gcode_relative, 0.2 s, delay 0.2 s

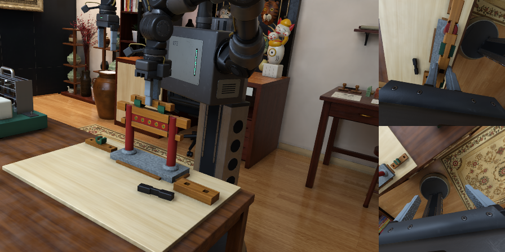R 358 -219 1096, 1 0 -100, -1 -100 0, 110. L 417 237 984, 0 0 -100, -95 -32 0, 19. Camera 922 1043 1209, -60 -74 -30, -79 61 9

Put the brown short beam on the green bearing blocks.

T2 G91 G1 X0.0 Y0.0 Z0.0 A0.0 B0.0 C0.0 S34.5
